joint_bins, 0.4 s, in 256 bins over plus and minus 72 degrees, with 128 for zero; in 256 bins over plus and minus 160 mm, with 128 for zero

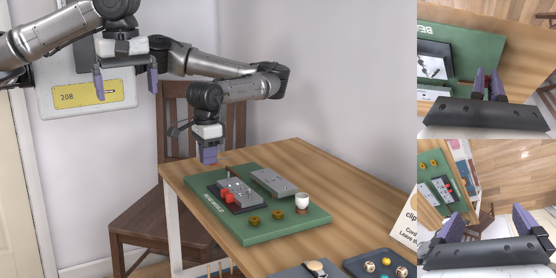R joints 101 2 -72 59 -90 111 -121, 591 24 324, 0 0 -100, 0 -100 0, 94. L joints 66 58 -71 126 78 -95 -24, 413 254 69, 1 0 -100, -100 -2 -1, 11. Torso joints 323. Camera 1488 -138 527, -89 33 -33, 36 93 -5

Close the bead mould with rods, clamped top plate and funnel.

128 128 128 128 128 128 128 255 137 115 127 106 131 124 120 0 128
